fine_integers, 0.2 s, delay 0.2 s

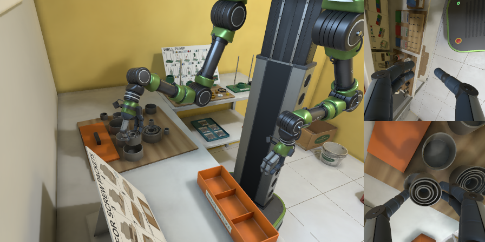R 589 -267 908, 0 -1 -100, -93 -38 1, 57, tips 0 -37 145, 12 37 147, -12 38 147. L 218 183 778, 44 -11 -89, -86 22 -45, 40, tips 0 29 145, 12 -28 147, -12 -28 147. Base. Camera 1026 439 1450, -62 -60 -51, -71 70 4
58935,-26651,90788,26027,-17477,-3,5696,0,-3654,14487,1152,3705,14653,-1152,3799,14671,21834,18347,77850,-17162,22178,-5340,3954,0,2869,14539,1151,-2794,14676,-1151,-2795,14676,0,0,0

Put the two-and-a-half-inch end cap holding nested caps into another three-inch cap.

60450,-24862,90255,26081,-17406,45,4209,0,-1305,13909,1152,1808,14259,-1152,1795,14271,21800,18347,77856,-17155,22169,-5368,3936,0,2894,14543,1151,-2763,14685,-1152,-2763,14685,15,-13,0
